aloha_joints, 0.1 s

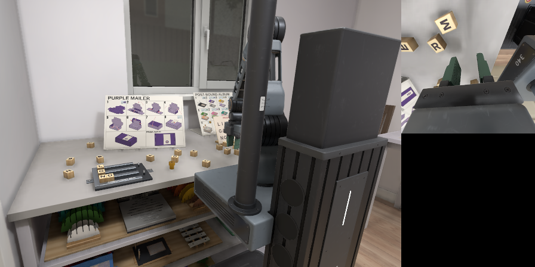R joints 19 6 141 2 33 59, 329 -87 809, 0 2 -100, -98 -19 -1, 35. Torso joints 388. Base. Camera -454 525 1119, 85 -47 -26, -48 -88 3
[0.326, 0.108, 2.457, 0.036, 0.583, 1.026, 0.37, 0.388, 0.000, 0.000, 0.000]

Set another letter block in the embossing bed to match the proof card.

[0.527, 0.160, 2.391, 0.018, 0.596, 0.823, 0.50, 0.388, 0.000, 0.000, 0.000]
